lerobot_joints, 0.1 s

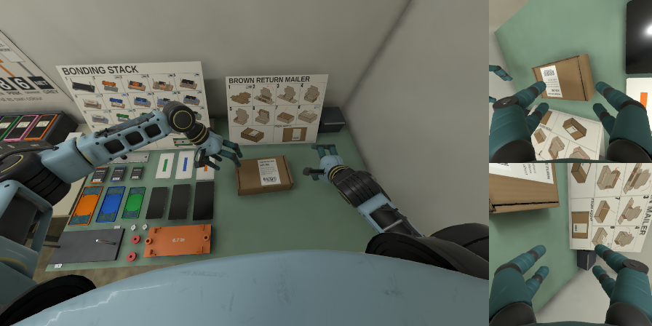R joints -38 38 4 139 2 -53 40, 415 -305 1018, 77 -7 -63, 63 -6 78, 69, tips 18 -43 131, 19 42 131, -19 42 131, -19 -42 131. L joints 66 35 -82 97 92 -66 -50, 435 10 1031, -13 -48 -87, 23 83 -50, 70, tips 19 44 131, 19 -43 131, -19 -42 131, -19 44 131. Torso joints 853. Base. Head -7 59. Camera 120 -9 1537, 51 -6 -86, -12 -99 0
{"right_j1.pos": -37.8, "right_j2.pos": 37.6, "right_j3.pos": 3.9, "right_j4.pos": 139.0, "right_j5.pos": 1.7, "right_j6.pos": -52.6, "right_j7.pos": 40.0, "right_grip.pos": 62, "right_thumb_x.pos": 18.1, "right_thumb_y.pos": -42.9, "right_thumb_z.pos": 131.2, "right_index_x.pos": 18.6, "right_index_y.pos": 42.3, "right_index_z.pos": 131.0, "right_middle_x.pos": -18.6, "right_middle_y.pos": 42.4, "right_middle_z.pos": 131.1, "right_ring_x.pos": -18.6, "right_ring_y.pos": -42.4, "right_ring_z.pos": 131.2, "left_j1.pos": 66.4, "left_j2.pos": 35.0, "left_j3.pos": -81.8, "left_j4.pos": 97.1, "left_j5.pos": 92.5, "left_j6.pos": -65.8, "left_j7.pos": -49.6, "left_grip.pos": 63, "left_thumb_x.pos": 18.5, "left_thumb_y.pos": 43.6, "left_thumb_z.pos": 131.4, "left_index_x.pos": 18.6, "left_index_y.pos": -42.8, "left_index_z.pos": 131.2, "left_middle_x.pos": -18.6, "left_middle_y.pos": -42.2, "left_middle_z.pos": 131.2, "left_ring_x.pos": -18.6, "left_ring_y.pos": 43.7, "left_ring_z.pos": 131.0, "t1.pos": 853.2, "forward.pos": 0.0, "left.pos": 0.0, "turn_left.pos": 0.0, "pan.pos": -6.8, "tilt.pos": 59.0}

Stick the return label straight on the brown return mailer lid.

{"right_j1.pos": -38.4, "right_j2.pos": 37.8, "right_j3.pos": 4.8, "right_j4.pos": 139.7, "right_j5.pos": 2.2, "right_j6.pos": -52.8, "right_j7.pos": 40.0, "right_grip.pos": 62, "right_thumb_x.pos": 18.1, "right_thumb_y.pos": -43.2, "right_thumb_z.pos": 131.2, "right_index_x.pos": 18.6, "right_index_y.pos": 42.7, "right_index_z.pos": 130.9, "right_middle_x.pos": -18.6, "right_middle_y.pos": 42.8, "right_middle_z.pos": 131.1, "right_ring_x.pos": -18.6, "right_ring_y.pos": -42.5, "right_ring_z.pos": 131.2, "left_j1.pos": 67.0, "left_j2.pos": 39.7, "left_j3.pos": -80.4, "left_j4.pos": 99.5, "left_j5.pos": 95.1, "left_j6.pos": -67.9, "left_j7.pos": -52.1, "left_grip.pos": 62, "left_thumb_x.pos": 18.5, "left_thumb_y.pos": 43.4, "left_thumb_z.pos": 131.4, "left_index_x.pos": 18.6, "left_index_y.pos": -43.2, "left_index_z.pos": 131.2, "left_middle_x.pos": -18.6, "left_middle_y.pos": -42.6, "left_middle_z.pos": 131.2, "left_ring_x.pos": -18.6, "left_ring_y.pos": 43.6, "left_ring_z.pos": 130.9, "t1.pos": 853.0, "forward.pos": -0.1, "left.pos": 0.0, "turn_left.pos": 0.0, "pan.pos": -6.8, "tilt.pos": 59.0}
